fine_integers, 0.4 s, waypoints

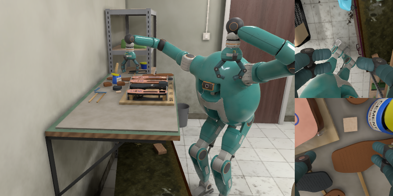R 362 -565 97, -1 -1 -100, 51 -86 0, 91, tips 0 -55 146, 12 53 147, -12 54 146. L 367 273 199, 0 0 -100, 65 -76 0, 35, tips 0 27 130, 12 -26 131, -12 -26 131. Base. Camera 1284 868 466, -57 -76 -33, -80 60 -1
36248,-56514,9736,30239,8354,-150,9106,0,-5473,14589,1152,5334,14685,-1151,5351,14649,36726,27260,19899,29407,10934,-18,3500,0,2652,12973,1152,-2554,13072,-1151,-2562,13092,0,0,0

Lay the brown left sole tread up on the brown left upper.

36022,-60640,8711,31362,142,-157,9132,0,-5463,14594,1152,5411,14648,-1151,5370,14625,36725,27264,19893,29410,10935,-21,3500,0,2615,12965,1151,-2482,13057,-1151,-2508,13078,-2,9,0
